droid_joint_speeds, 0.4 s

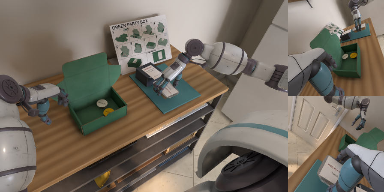R joints 47 49 -45 108 86 -70 -50, 577 -160 957, 8 4 -100, 2 100 4, 85, tips 22 6 154, 30 112 155, 6 111 155. L joints 31 51 -6 102 82 -81 -37, 626 383 1047, 5 -7 -100, -57 81 -9, 71, tips 21 -12 153, 30 -104 154, 5 -104 154. Torso joints 556. Base. Camera 64 425 1650, 54 -46 -71, -57 -82 9

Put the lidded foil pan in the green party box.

[0.25, -0.33, -0.10, -0.04, -0.15, -0.14, 0.27, 0.41, 0.000, 0.000, 0.000, 0.000, 0.000, 0.000, 0.000, 0.000, 0.000, 0.00, 0.00, 0.00, 0.00, 0.00, 0.00, 0.00, 0.40, 0.000, 0.000, 0.000, 0.000, 0.000, 0.000, 0.000, 0.000, 0.000, 0.000, 0.000, 0.000, 0.000]
